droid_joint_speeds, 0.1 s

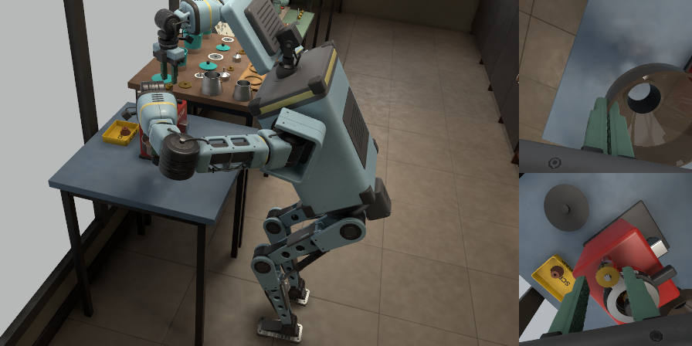R joints 159 10 -117 70 -50 87 164, 567 -63 1040, -1 0 -100, -91 40 1, 39. L joints 133 47 -91 106 99 -94 -110, 501 224 926, 0 0 -100, 18 -98 0, 1. Torso joints 329. Base. Camera -56 1448 1837, 13 -79 -59, -97 -23 9

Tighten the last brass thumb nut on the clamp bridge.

[-0.04, 0.31, -0.05, -0.17, -0.13, 0.21, -0.64, 0.65, 0.39, -0.14, 0.26, -0.33, 0.37, -0.48, -0.03, 1.00, 0.004, 0.000, 0.000, 0.00]
